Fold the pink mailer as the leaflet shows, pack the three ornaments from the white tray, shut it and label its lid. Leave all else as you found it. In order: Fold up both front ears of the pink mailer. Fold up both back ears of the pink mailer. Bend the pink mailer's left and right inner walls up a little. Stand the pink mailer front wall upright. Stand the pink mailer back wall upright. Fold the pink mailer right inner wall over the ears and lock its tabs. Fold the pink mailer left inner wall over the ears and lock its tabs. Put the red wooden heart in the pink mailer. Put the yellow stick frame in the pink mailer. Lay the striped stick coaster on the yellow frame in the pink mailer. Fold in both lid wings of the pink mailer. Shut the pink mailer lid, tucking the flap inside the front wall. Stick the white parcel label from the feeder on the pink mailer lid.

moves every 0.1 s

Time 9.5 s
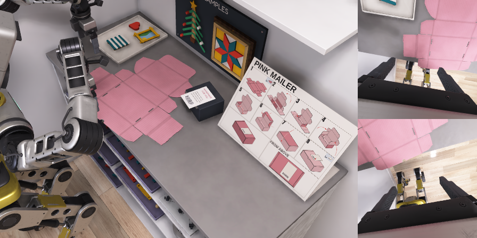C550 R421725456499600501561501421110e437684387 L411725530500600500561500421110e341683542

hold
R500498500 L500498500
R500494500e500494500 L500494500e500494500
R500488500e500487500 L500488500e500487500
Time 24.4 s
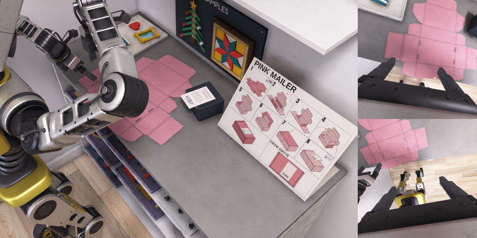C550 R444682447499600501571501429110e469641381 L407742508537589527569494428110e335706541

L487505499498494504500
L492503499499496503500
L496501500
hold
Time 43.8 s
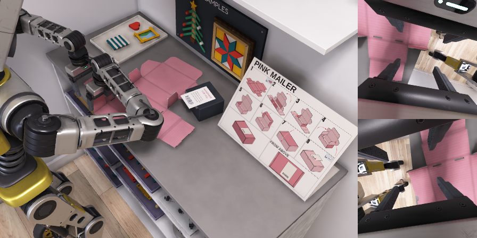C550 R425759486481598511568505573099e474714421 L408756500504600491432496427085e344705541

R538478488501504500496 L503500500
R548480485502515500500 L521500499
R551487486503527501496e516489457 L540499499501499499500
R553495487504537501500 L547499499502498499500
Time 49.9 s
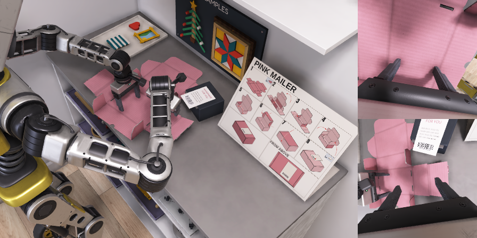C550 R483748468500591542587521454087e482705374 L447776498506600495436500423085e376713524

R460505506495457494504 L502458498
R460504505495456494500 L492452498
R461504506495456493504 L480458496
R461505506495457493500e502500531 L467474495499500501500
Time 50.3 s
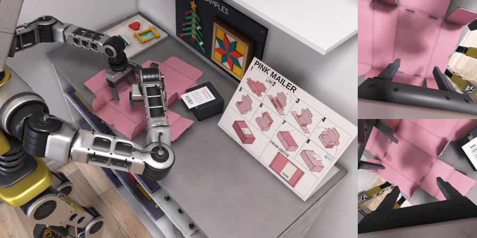C550 R466750471485595529598510518095e483707385 L443757497507600495436500423085e374705529

R461505505496457494500 L455492492498500501500
R459509507496460495500 L449502490498500501500e465503517
R455514510496465495500 L447505489498500502500
R456517512497476496500 L461504492
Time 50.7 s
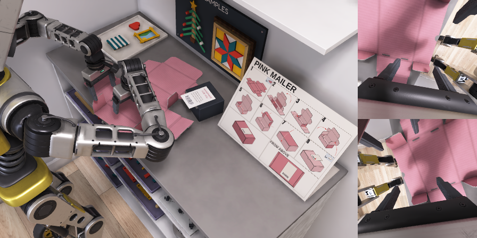C550 R447754475480597512571506570095e482709401 L422755493505600492436498423085e359706536

R460519513499490499503 L483502496
R471517510500498500500
R484510506
R493504503 L500501500
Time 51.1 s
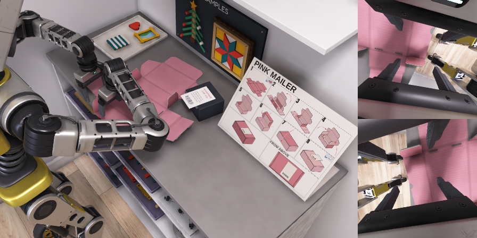C550 R434760479481598509564506577098e478713411 L418756492505600492436497423085e356706537

hold
hold
hold
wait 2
R499499499
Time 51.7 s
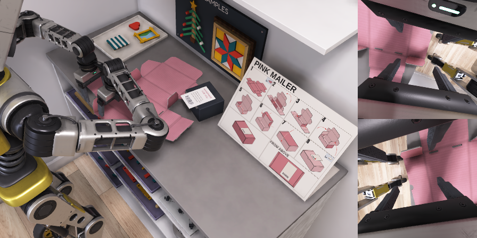C550 R434760479481598509564506576098e478713411 L418756492504600492436497423085e356706537

hold
hold
hold
R499514501 L499516500
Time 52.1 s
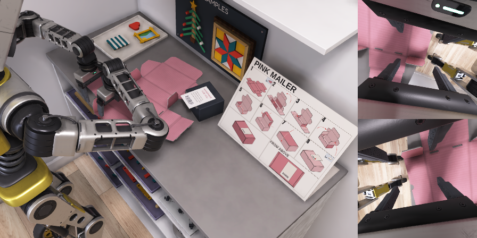C550 R434761479481598509564505576098e478713411 L418757492505600492436497423085e356706537

R498527501 L498532501
R498532501 L498538502
R498531501 L499535501
R499529500501500500500 L499524500
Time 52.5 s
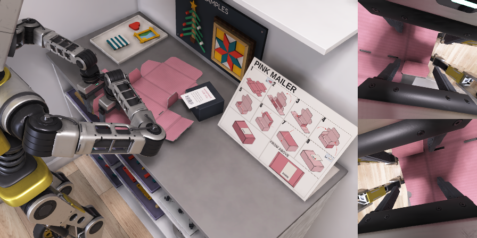C550 R433775480481598509564506576098e475719411 L417772492504600492436496423085e354713536

R500525500 L500511500500500500472
R500518499 L500504501
hold
hold
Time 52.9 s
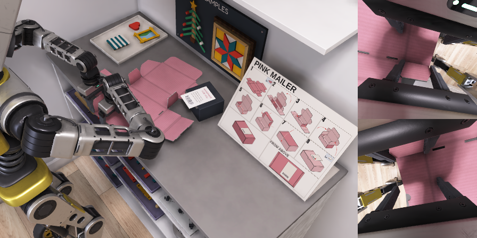C550 R433776480484598513565500576097e475720409 L417773493505600492436497423063e354715535

L499502500499500502500
L500501500495500504500
L500499501491500508500
L501498502485500513500
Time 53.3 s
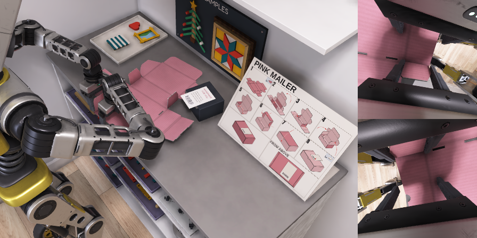C550 R433776480484598514565500576097e475721409 L418772493498599484436486424063e354714535

L502496504481500517500
L502496505477500520500
L504495506478500518510
L508493511494501506507
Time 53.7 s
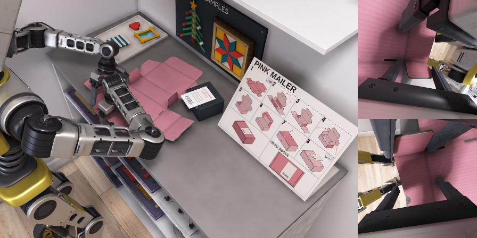C550 R433776480484598514565499576097e475721409 L419770495475586456444450434074e362716532

L514489517513501492506
L517485521522500484500e493478512
L518484522523499481500
R499515496 L520487525521499482500
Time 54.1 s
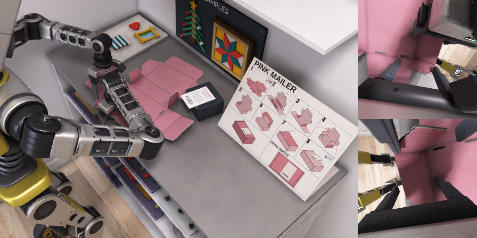C550 R433776481485598515565499576098e475721409 L425762501496599484436485425082e360708535

L522492527518499485500
L520501525513499490500
L517509521508500494500
R499515497 L512514517505500498500
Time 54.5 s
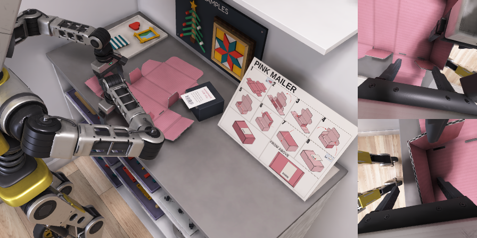C550 R433776481484598515565499576098e475721409 L432758509507600497435503424080e360704536

R499513497 L509517513504499500503
R499503497 L504517508
R501492499495500504492e503492504
R510479510501500503500
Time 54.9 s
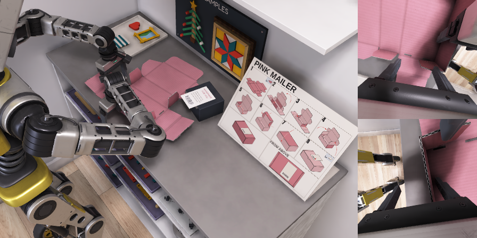C550 R434774481482598512565502576090e475719410 L434759512507600499436503424082e362704536

R518471521507500501460
R513482516505500501460 L497514499
R505495506501500501460
R501500501500500500460
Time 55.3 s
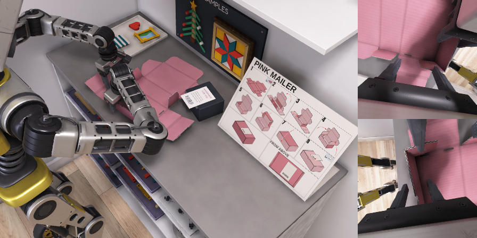C550 R438767486482597518565498576033e477716410 L434759512507600499436503424082e362704536

R500500501500500500460
R500500501500500500482
hold
R501501501
R501501501 L499508500
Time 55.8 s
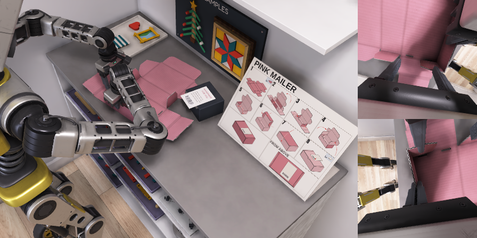C550 R438767486481597518564498577003e477716410 L434760512507600499436504424082e362704536

L502497509
R500501502 L505487521501500499500
R493501506 L511487535500500498500
R485501511 L514495542499500498500
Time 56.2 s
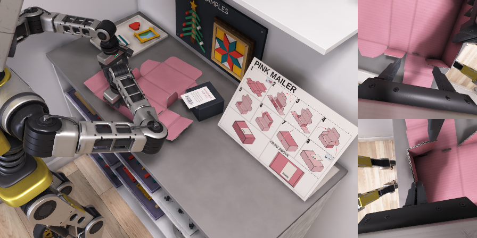C550 R437767487482597519565497576003e476716412 L436756521507600499436504424083e362702536

R482501514 L515500546
R484502514 L514501544499500499500
R490506508 L509501527
R496511502
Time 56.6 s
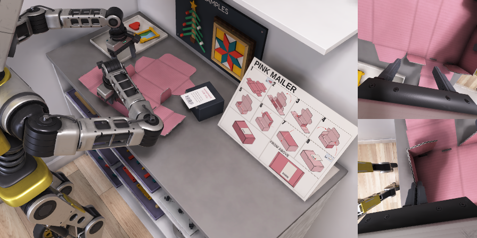C550 R431767493482597519565497576003e473717418 L442756538508600497436503423083e365701535

hold
R499512499
hold
hold
hold
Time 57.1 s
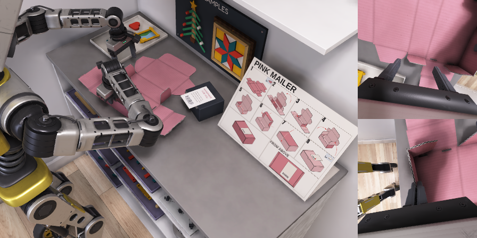C550 R431767493483596520565496576003e473717418 L442756538509600497436503423083e365701535

hold
L501501502
hold
L502501502
hold
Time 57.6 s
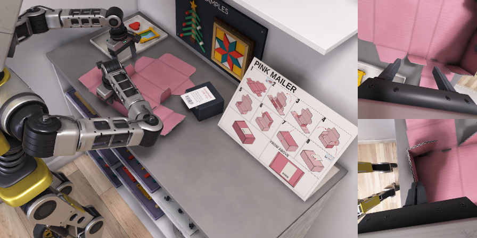C550 R431767493483596520565496576003e473717418 L442756538509600497436503423083e366701535

hold
hold
L501518501e500503499
L502534501499501500500
L502539501
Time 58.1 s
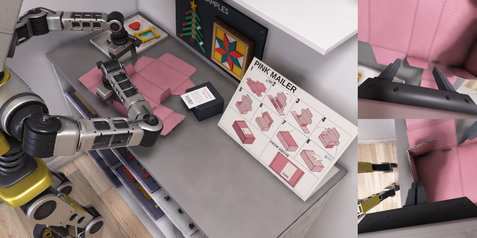C550 R431767493483596520565496576003e473717418 L443763538509600497435503424083e366703534

L502536501
L501525501
L501512501500500500474
hold
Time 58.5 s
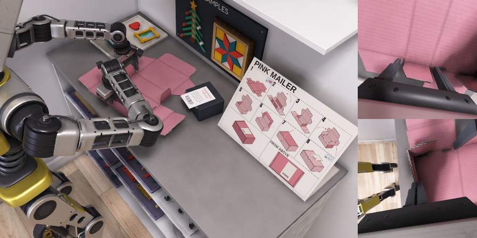C550 R431767493483596520565496576003e473717418 L443774538509600496435503424072e368708532

L500502501
hold
L500501500501500499500
L500500500505500496500
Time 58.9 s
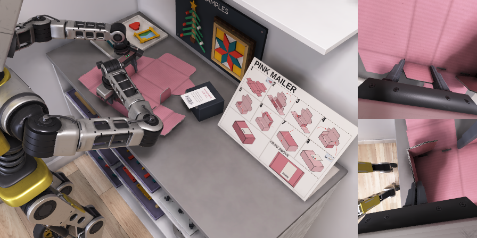C550 R431767493483596520565496576003e473717418 L443774538509600497435504424063e367708532

L499498499509500492500
L498496499515500487500
L497495498521500483500
L495495496525500479500
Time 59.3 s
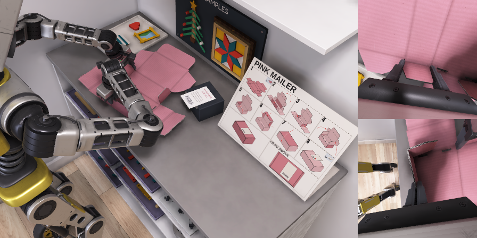C550 R431767493482596520565496576003e473717418 L442771537528594520439533428063e357709537

L493494493524501480510
L489492489507500495507
L485491484488500511507
L483490481477500521500
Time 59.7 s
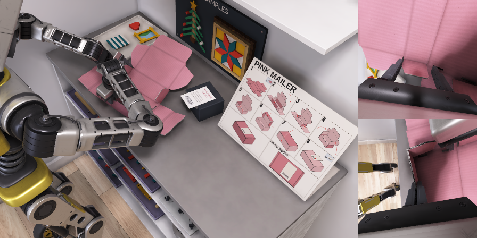C550 R431767493482596520565496576003e473717418 L438767534537587532444549433075e350708539

L480490477473500524507
L480492475474501523500
L481495476477501519500e513493498
L483502478484501513500
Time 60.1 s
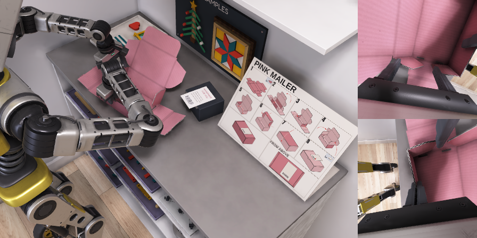C550 R431767493482596520564496576003e473717418 L432759525510600500436506424084e355702539

L486509482490501509500
L488514486
L490516489497500505500
L494515494498500505500
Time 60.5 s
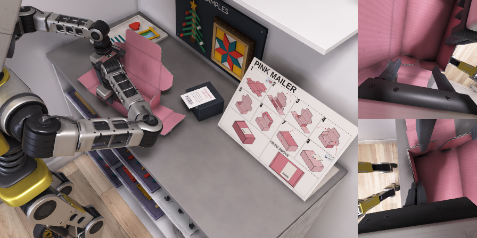C550 R431767493482596520564496576003e473717418 L427759519505600494435498424082e355703539

hold
hold
L496513500497501502500
L494514499498501502500
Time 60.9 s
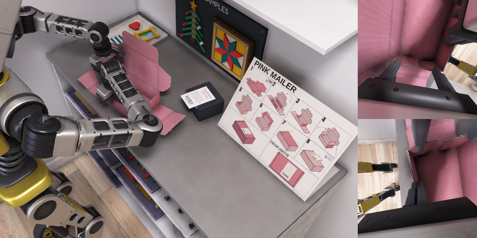C550 R431767493482596520564496576003e473717418 L426760518504600495435499424082e354703539

L494517500499500502500
R500511500498500501515 L495519500500500501500
R500507500 L495520500500500501500
R500495501
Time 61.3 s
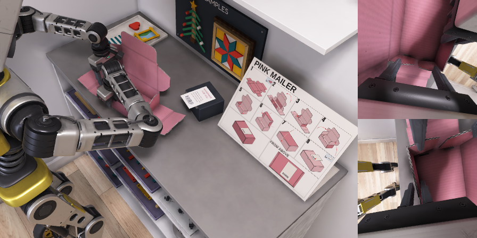C550 R430769492482597518564498576018e473718419 L426760518506600496435501424081e353703539

R504472500500502500500
R509459498500505500497
R525469491500515501500
R540486483499526502494
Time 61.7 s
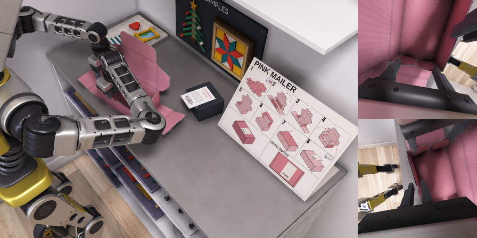C550 R435755490484596521573497569018e477712416 L426760518506600495435500424081e353703539

R548497479499531502500
R550501480500532501500e511494461
R550502480500532501500
R550502479499531502497
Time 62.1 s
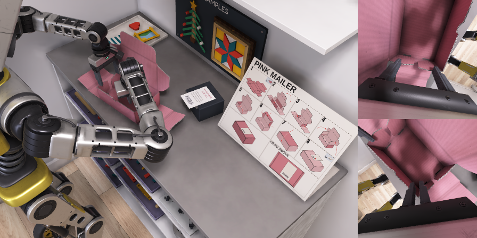C550 R457754480493596527596499527012e481710398 L426760518505600495435500424081e353703539

R550502479499531502500
R550502479500532501500
R550502478500532501500
R549503478499532502493
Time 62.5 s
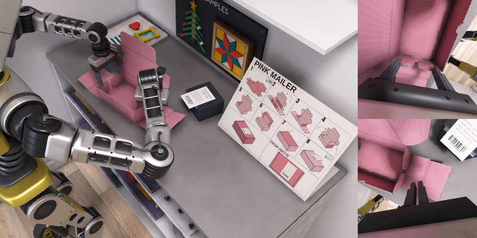C550 R478755470504596527598502478007e482709384 L426760518505600495435500424081e353703539

R549504478499532502500
R547507479500529502500
R534520484501520502500
R520530491501511502500e497505491
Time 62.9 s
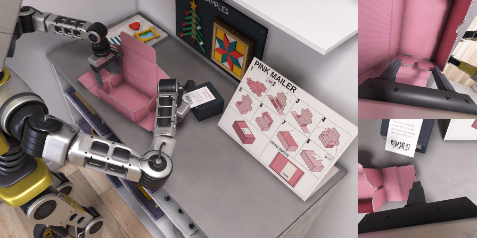C550 R497759460512596524580505440000e481708377 L426760518505600495435500424081e353703539

R510525496501505502500e498504496
R505514499e499502498
R502506500500500500500
hold
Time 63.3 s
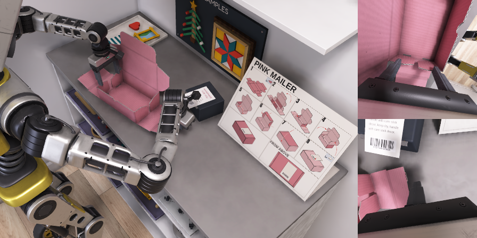C550 R500766459511596525577507437000e481709375 L426760518505600495435500424081e353703539

hold
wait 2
R501501502
R501502503
hold
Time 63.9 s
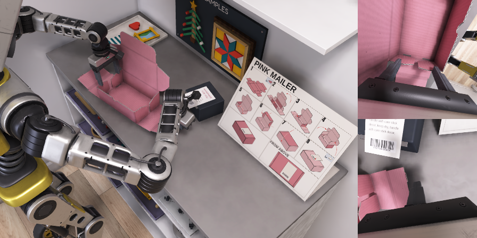C550 R500766459511596525577507437000e481710376 L426760518505600495435500424081e353703539

hold
hold
R494512508503501505500
R486519515507501510500
R481502518509500512500
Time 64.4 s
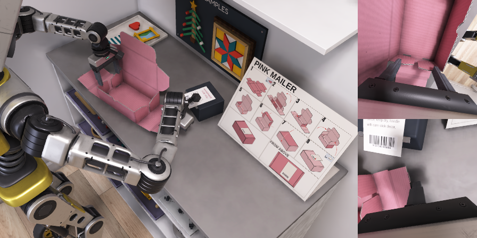C550 R497770462504595530576516437000e480712376 L426760518505600495435500424081e353703539

R479479519510500512529
R475472522510500513500
R474476522509499513540
R473483523508499510533
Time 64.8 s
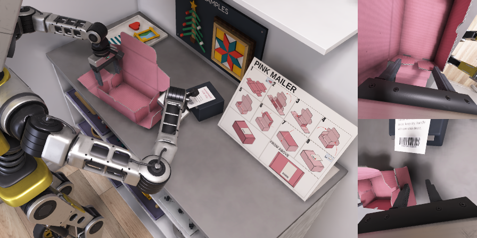C550 R488760470488589543570539440052e480712376 L426760518505600495435500424081e354703539

R468492526507499508511
R467499527505500506500
R468503526502500504500
R472504523501499502500
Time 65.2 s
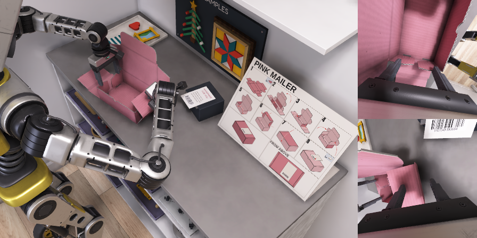C550 R474758481480584550566549444063e479716383 L426760518505600495435500424081e353703539

R476503520e500503517
R478502518
R481502518499500498500
R489506514497501491500
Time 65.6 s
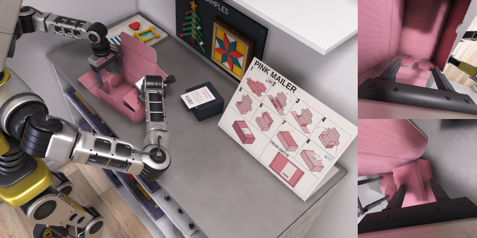C550 R466758488480584551567550444062e479718390 L426760518505600495435500424081e353703539

R498509510494503483500
R502510509493503479500
R504510510493503478496
R505511509495502480500
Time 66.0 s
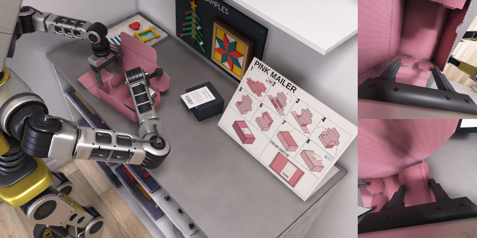C550 R465761492509591541575521437063e478717401 L426760518505600495435500424081e353703539

R507512507498501482491
R508515505500501486500
R509516503502501491481
R508516502503500494500
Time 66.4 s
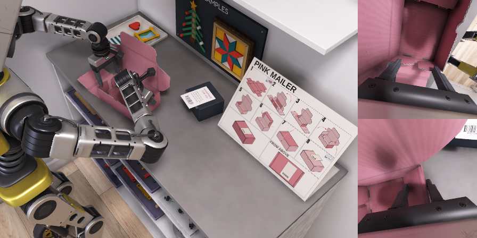C550 R468766493529587540576504435045e477719405 L426760518505600496436500424081e353703539

R507518502503499495490
R510514499502500495490
R508509498501500497490
R507506498500500499482
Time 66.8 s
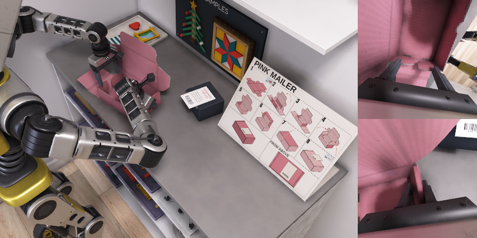C550 R471771493535583543577500436027e476721402 L426760518505600495436500424081e353703539

R505505499500500500490
R504506499499501499490 L497520500
R504507500498501499490
R503509500498501499490
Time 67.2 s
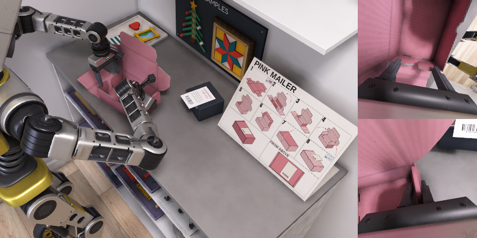C550 R471771492535583544577502436020e476721401 L426760518505600495436500424081e354703539

R503511501498500499490
R502516501 L496520500
R500520502
R499521502498500501495
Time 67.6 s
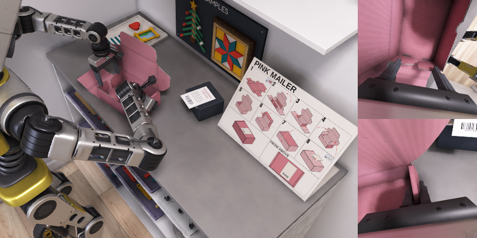C550 R472772492536582544577500436012e476722401 L426760518505600496436500424081e354703539

R499521502
R499523502e497504503
R499523502498500501510
R499523502496500499500
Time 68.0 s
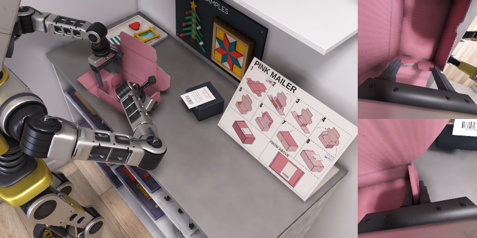C550 R472773492536582544577500436016e476721401 L426760518505600495436500424082e354703539

R500522501495500497500
R500521503
R500520503
R500515504501501499493
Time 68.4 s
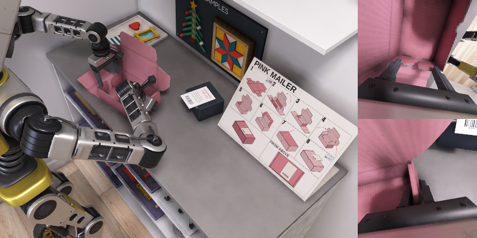C550 R472774491536584540578497437021e476721403 L426760518505600495436500424082e354703539

R499510504503502500500
R500507504504502500500
R500506504
R501506503
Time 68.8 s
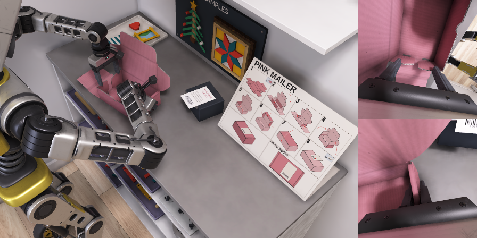C550 R472773492534584542577500437014e476721402 L426760518505600495435500424082e353703539

L497520500
hold
hold
R500503504501500499494 L497518500501501501507
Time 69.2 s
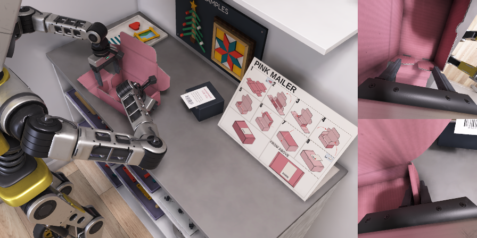C550 R472773492535584543577500437014e476721401 L426760518505600495435500424081e354703539

R501499505 L497517500
hold
R500502506
R499507505501499500500 L496518500
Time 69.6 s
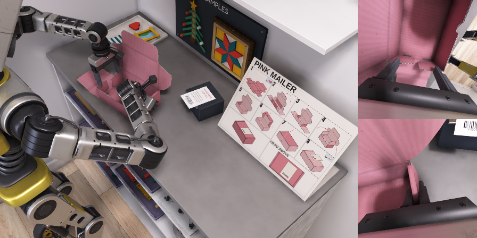C550 R473773492535584542577500437010e476721402 L426759518505600496435500424088e354703539

R499512504
R499516503
R499519503 L497518501
R498521503500500500500
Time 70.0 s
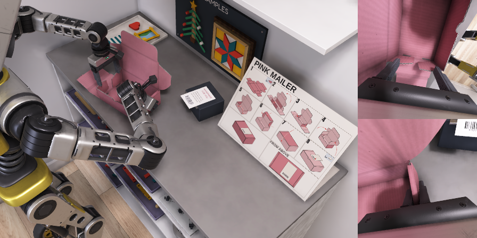C550 R473773493535583543578500437010e476721402 L426759518505600496435500424088e354703539

R498521503500500500504
R499521503498500498500
R500521502497500496500
R500520503498501496500
